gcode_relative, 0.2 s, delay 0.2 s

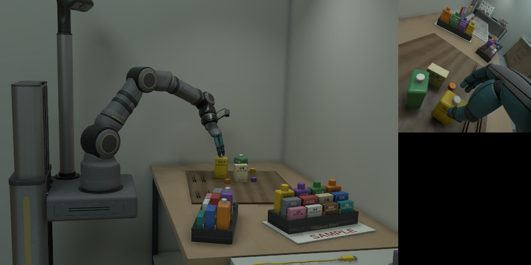R 504 128 111, 25 -5 -97, -15 -99 2, 42, tips 13 12 104, 17 67 106, 3 66 106. Base. Camera 70 -1605 470, 19 97 -16, 98 -19 2

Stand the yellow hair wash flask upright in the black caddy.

G91 G1 X-0.2 Y0.0 Z-7.3 A0.0 B0.0 C0.0 S42.4
